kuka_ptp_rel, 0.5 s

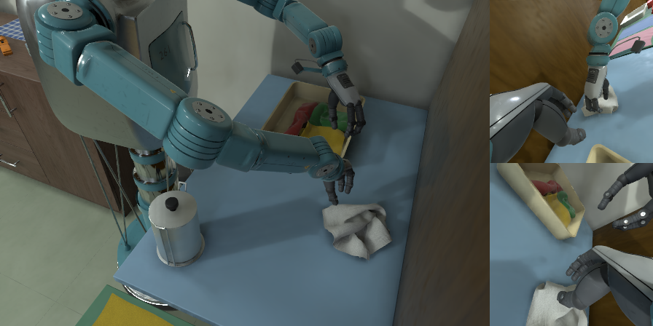R joints 78 24 -109 64 102 -22 -44, 586 -104 859, 25 -8 -96, 33 94 0, 34, tips 15 22 124, 21 71 125, 4 71 125. L joints 66 27 -74 85 57 -42 16, 562 18 973, 9 -20 -97, -71 67 -21, 36, tips 15 -21 124, 21 -72 126, 4 -73 126. Torso joints 377. Base. Camera 519 -775 1582, -19 69 -70, 97 26 0

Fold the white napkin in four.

R: PTP_REL {A1 -8.26, A2 -2.20, A3 12.18, A4 -9.56, A5 8.42, A6 -7.99, A7 -28.14}
L: GRIP(35.8)
